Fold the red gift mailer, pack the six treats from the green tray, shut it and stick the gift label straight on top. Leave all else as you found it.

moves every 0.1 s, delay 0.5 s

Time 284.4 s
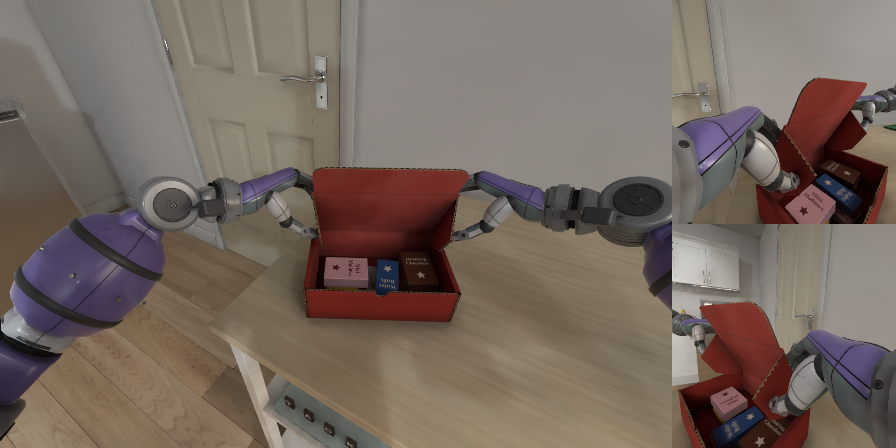C537 R545571348430571511468456584045t515517625i521578626m504577625r487577621e608560252 L493571350571570505462545419046t515484625i521423626m504423625r487423621e408578272

R506511496503498501500 L494511497503502499500t501498500m500501500r500502500
Rt500501500m500498500 Lt501493500i500504500m500503500r500505500
Ri500497500m500497500 Lm500503499
Lt500502501i500500501m500501500r500498500
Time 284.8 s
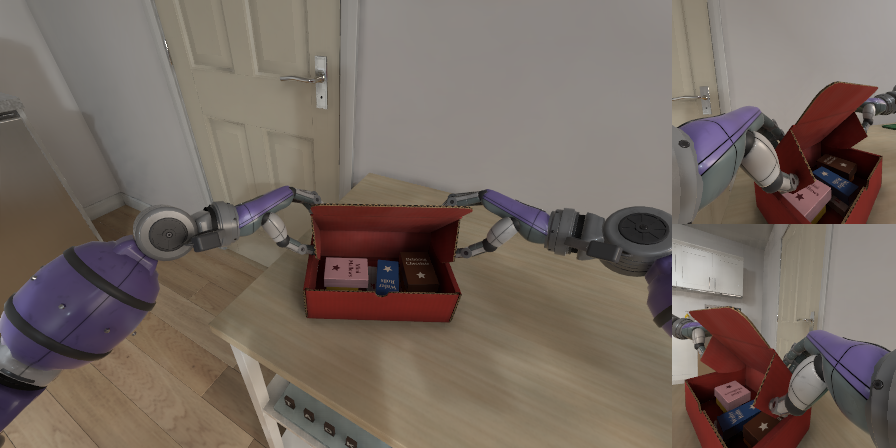C537 R546576344428568515469450581047t514516625i521578625m504577625r487577621e609565247 L492577346572568509463550422047t514484624i521422626m504423625r487423621e405582266

R500501500t499500500 Lm500501500
Rt499497500i500501500m499500499r500503500 Li500498500m499500500r500495500
R500500498496501496500t500492500i500508500m499506499r500508500e507488501 Lt500508500i499492500m500494500r500492500
R499499496492501492500t500487500i500515500m499514500r500513500 Lt500513499i499487499m500487499r500487500
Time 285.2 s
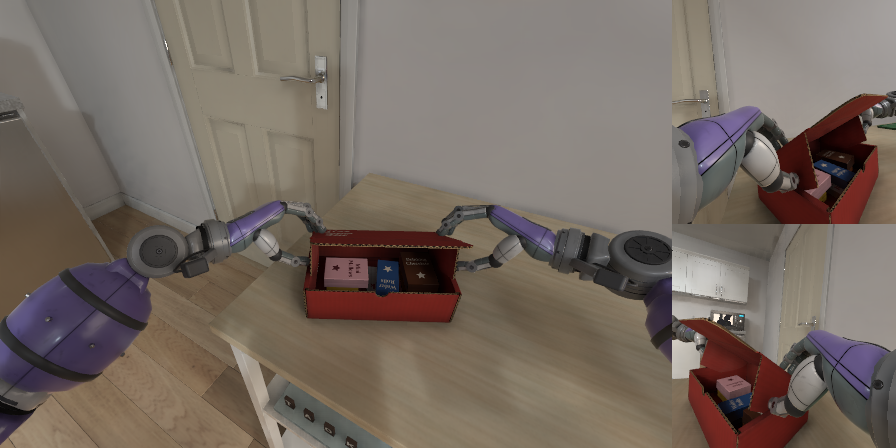C537 R549582342426565517468444576046t516516624i521577625m504578625r487577621e608570245 L489582344575565511462556426044t515481624i521423625m504422626r487425621e404584262

R499498496491502490500t500483500i500522499m500520500r500516500 Lt500517500i500484500m500481499r500484500
R498498496491502490500t500482500i500519500m500524499r500517500 Lt500518500i500485500m500483500r500483500
R499498495491502490500t500483498i500513499m501524497r500514500 L498496502500502504500t500517499i500488500m500484500r500483500
R499498495491501490500m501518497 L496493505500505508500t500511498i500492499
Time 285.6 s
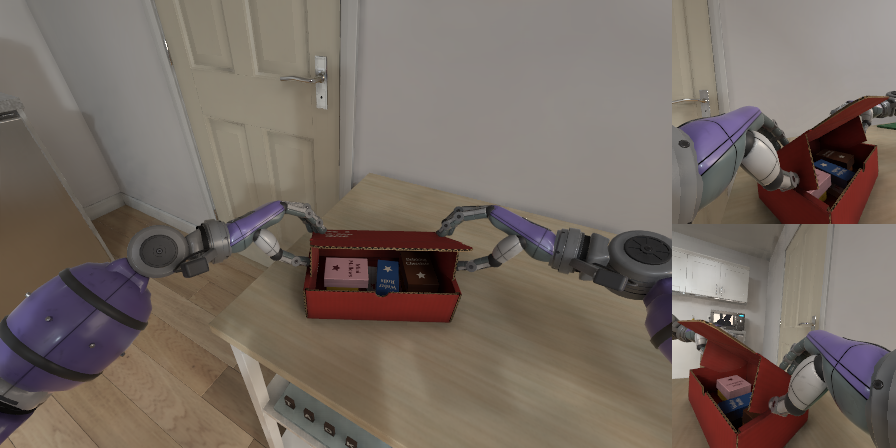C537 R549582342426565517468444576045t515517624i521576625m504578625r487577621e608570245 L489582344575566511462556426045t515483625i521423626m504422626r487423621e404584262

R498499496491501490500t500495499i500503499m501502500r500506500 L495491506501506511500i500493499r500494500
R497501496492500489500m500493502 L495491506500506511500r500498500
R496502496493499489500m500491502 L495491506500506511500
R495503496493499489500i499497501 L496491507501506512500
